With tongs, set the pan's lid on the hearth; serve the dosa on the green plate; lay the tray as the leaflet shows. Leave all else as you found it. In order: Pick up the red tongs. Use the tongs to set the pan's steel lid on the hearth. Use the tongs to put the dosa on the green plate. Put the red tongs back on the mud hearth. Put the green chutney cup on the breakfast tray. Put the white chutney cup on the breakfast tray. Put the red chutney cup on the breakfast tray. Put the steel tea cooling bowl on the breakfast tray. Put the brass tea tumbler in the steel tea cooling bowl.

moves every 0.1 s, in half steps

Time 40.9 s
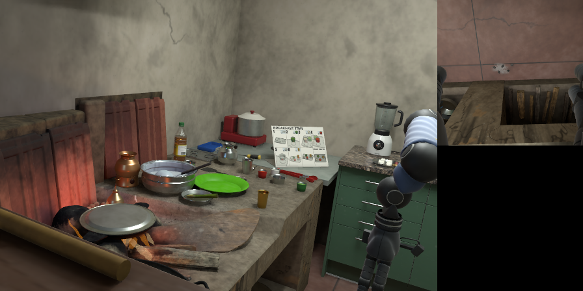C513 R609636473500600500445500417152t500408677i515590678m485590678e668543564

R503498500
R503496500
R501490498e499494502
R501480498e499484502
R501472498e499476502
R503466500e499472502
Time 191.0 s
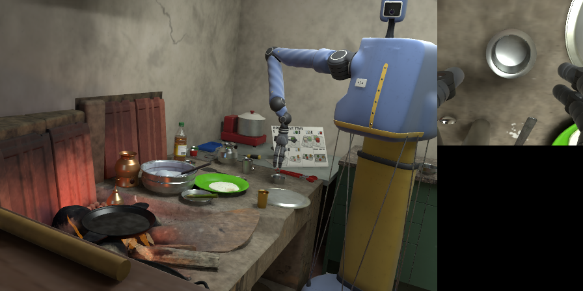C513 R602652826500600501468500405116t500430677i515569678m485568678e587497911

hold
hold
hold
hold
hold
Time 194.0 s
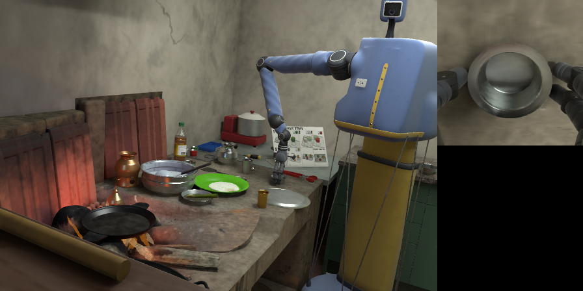C513 R603677826500600500468500405103t500436677i515562678m485561678e574513902

Rt500503500i500494500m500494500
Rt500504500i500494500m500494500
Rt500504500i500495500m500495500
Rt500504500i500495500m500495500
Rt500504500i500495500m500495500
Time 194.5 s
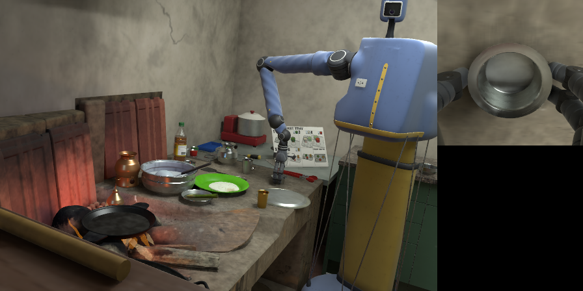C513 R603677826500600500468500405090t500441676i515553678m485552678e574513902

Rt500504500i500495500m500495500
Rt500504500i500495500m500495500
Rt500505500i500495500m500495500
Rt500505500i500495500m500495500
Rt500499500i500495500m500500501
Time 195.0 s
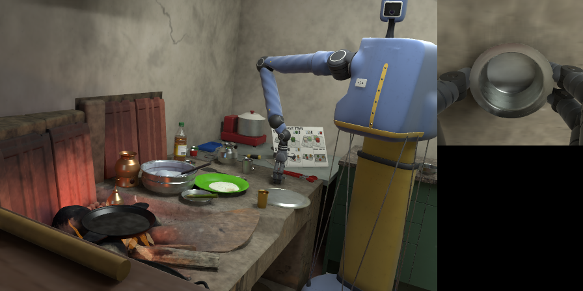C513 R603677826500600500468500405078t500446676i515546678m485546678e574513902

Rt500501500i500499500
Rt500505500i500498500m500497500
Rt500510500i500495500m500493499
Rt500512499i500493499m500491498
Rt500510499i500492499m500492499
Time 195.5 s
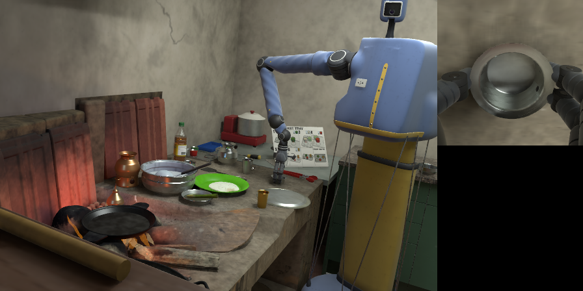C513 R603677826500600500468500405075t500448677i515545678m485545678e574513902

Rt500511499i500491499m500491499
Rt500510499
hold
hold
R503480500
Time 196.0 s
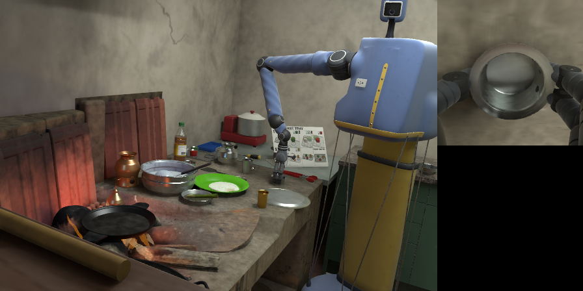C513 R603677826500600500468500405073t500450676i515545678m485545678e574513902

R502460501
R491436509
R478422516
R463412528e570422553
R453412535
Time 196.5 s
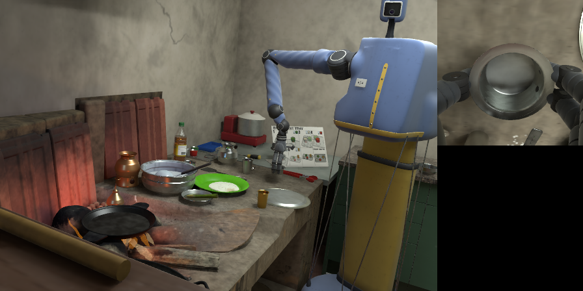C513 R600663829500600500468500405073t500450676i515545678m485545678e585499910

R445416542
R441424549
R436436555e576442538
R433448563e569454530
R430462570e558462522
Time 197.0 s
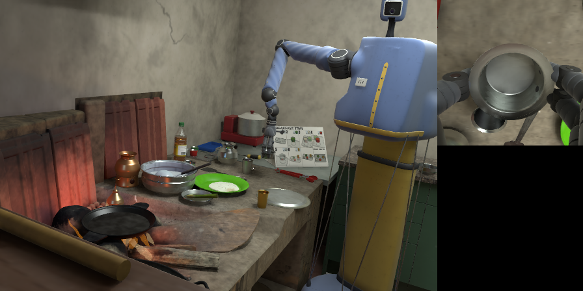C513 R582642844500600500468500405073t500450676i515545678m485545678e605482921

R429470575e549468518
R425472577e540472514
R424474578e530478509
R427476578e523486506
R425474577e517490504
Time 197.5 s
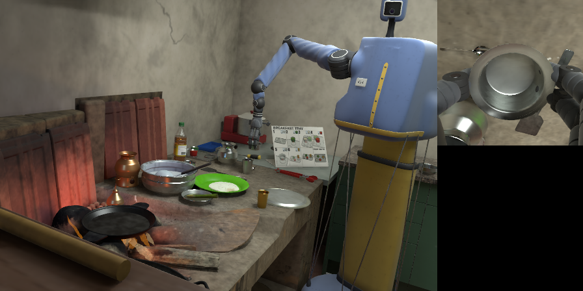C513 R563636865500600500468500405073t500450676i515545678m485545678e616475924

R425476577e509494501
R424478578e503496500
R427480578e492504497
R427482578e490506497
R427486578
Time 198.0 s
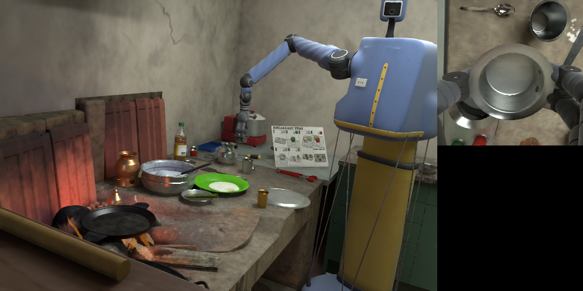C513 R543631886500600500468500405073t500450676i515545678m485545678e617474924

R426488580
R424490578
R426494580e459524488
R426494580e459528488
R426496580e454528485
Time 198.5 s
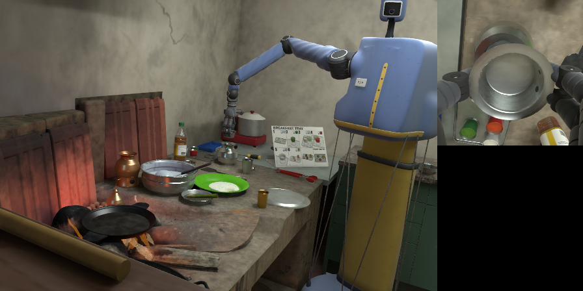C513 R523629908501600499468500405072t500450676i515545678m485545678e610477922

R427498578e444536479
R428502576
R434514571
R439528565
R446546555
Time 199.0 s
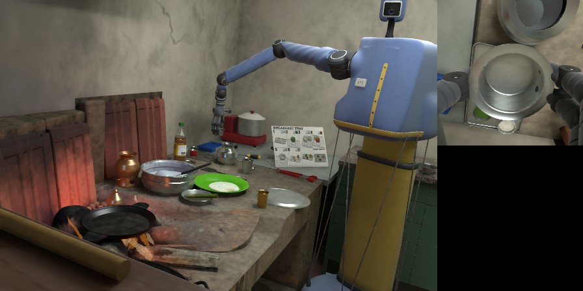C513 R504633928501600499468499405072t500450676i515544678m485545678e596486916

R453562548
R462580539
R468588531
R476578523
R486556517
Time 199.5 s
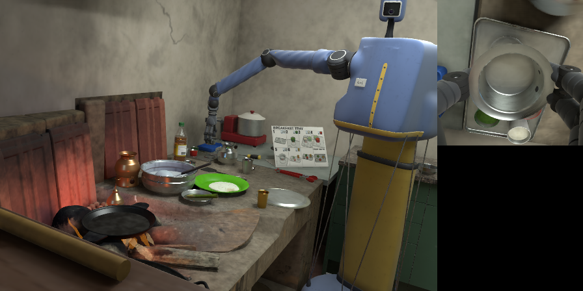C513 R494651938501600499468499405072t500450676i515544678m485545678e580502907

R497526508
R503506500
hold
hold
R503496500
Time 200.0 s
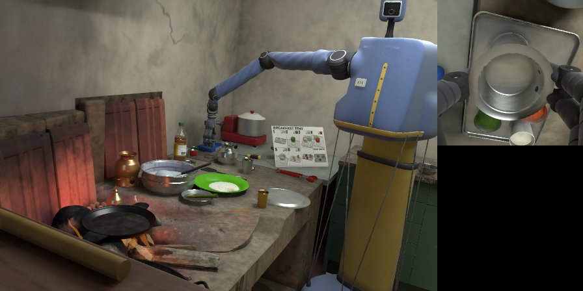C513 R492657940500600500468500405072t500450676i515544678m485545678e578504905

hold
R503506500
R507520500497500500500
R510538500496500499500
R513556499494500501500
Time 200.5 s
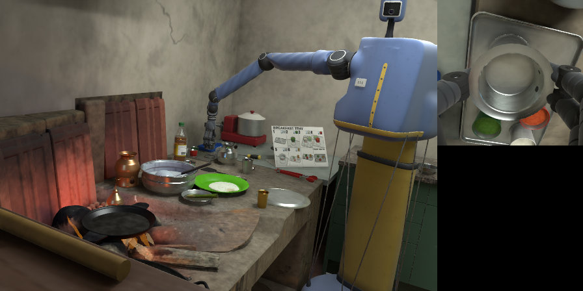C513 R493662940501600499468499405072t500450676i515544678m485545678e576507903

R511564498494500501500
R513556502496500499500
R510540500
R506524499499500502500
R503510500
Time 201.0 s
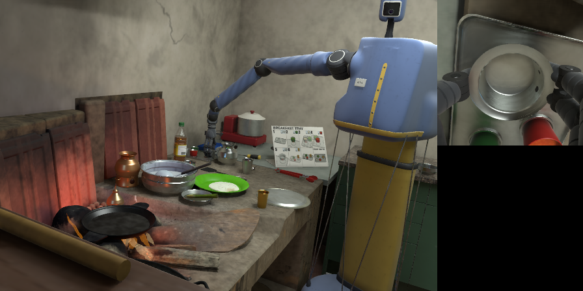C513 R494676940501600495468495405072t500450676i515544678m485545678e571516899

R503504500
hold
hold
Rt500504500i500496499m500496500
Rt500499500i500500501m500499500
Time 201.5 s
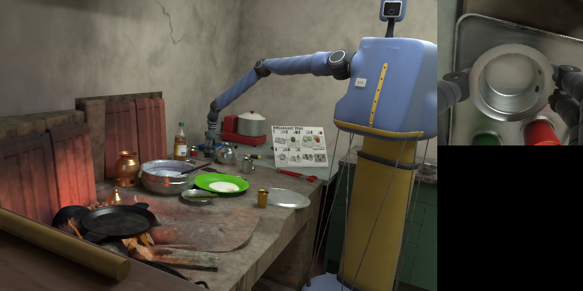C513 R494677940501600495468495405071t500451676i515544678m485544678e571517899

Rt500498500i500502500m500502500
Rt500497500i500503500m500503500
R504498498t500497500i500504500m500504500
Rt500492500i500509500m500509500
Rt500485501i500516500m500516500
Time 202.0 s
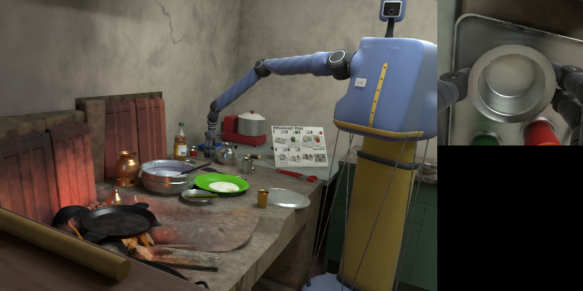C513 R494677940501600495468495405082t500445676i515549678m485549678e571517898

Rt500489501
hold
hold
R503496502
Rt500496500i500501500
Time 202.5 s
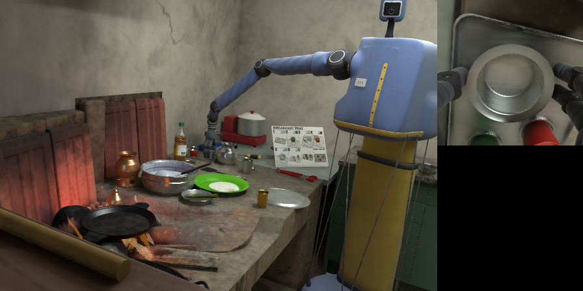C513 R494677940501600495468495405103t500438677i515563678m485563678e571517898

hold
Rt500495499
Rt500494499
hold
Rt500494499
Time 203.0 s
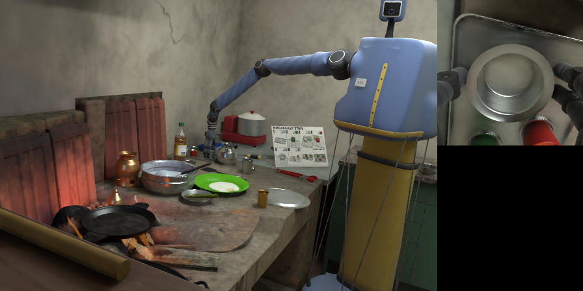C513 R494677940501600495468495405104t500437677i515563678m485563678e571517898

Rt500493499
hold
Rt500493500
hold
R505488503t500490500i500503500m500504500
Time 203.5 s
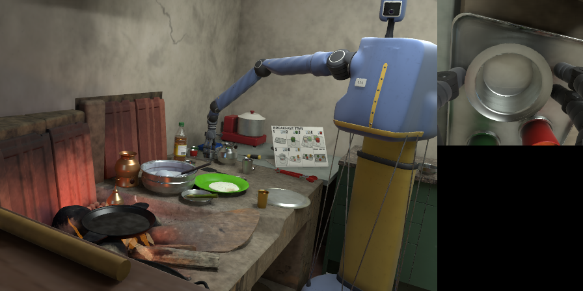C513 R494677940501600495468495405106t500434677i515563678m485563678e571517898

R505472503t500491499
R504450505t500492499i500503500m500503500
R505428506t500496499
R505410503t500514501i500491500m500491500
R503396502t500518501i500488500m500488500
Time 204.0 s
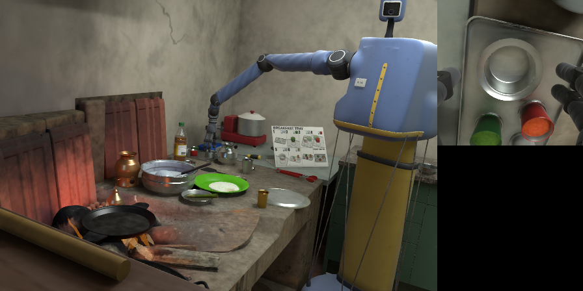C513 R495663941500600495468495405113t500429676i515565678m485565678e576506904

R501388498i500488500m500488500
R502386497i500495500m500495500e525470520
R506392492t500503500i500495500m500495500e528476520
R510400480t500503500m500496500
R518418461t500496500i500498500m500498500
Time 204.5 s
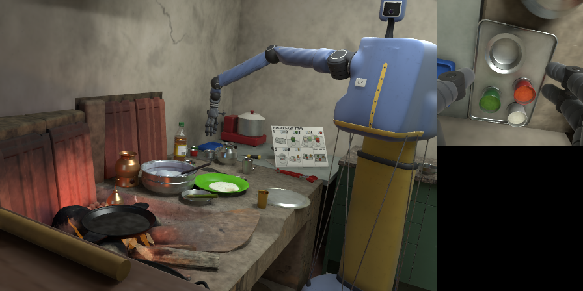C513 R495636939500600495468495405085t500444677i515552678m485552678e588493912

R525442441500498500500t500502500i500495500m500494500
R530460423t500501500i500499500m500499500
R536478408499500502500t500506500i500497500m500497500
R539490398499500502500t500502500i500501500m500502500
R542496393500498503500t500502500e522494511
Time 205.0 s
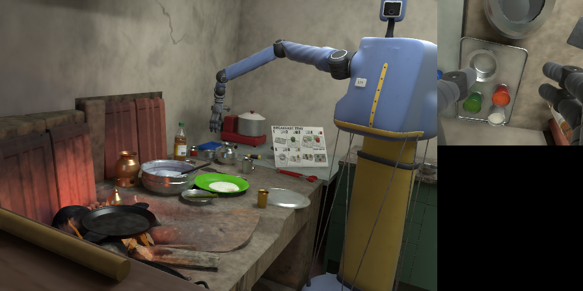C513 R503627918498600496469496405080t500447677i515549678m485549678e600483918

R542498390e516502509
R544498391499498502500
R544496391499498502500
R544498391
R542496390500500503500
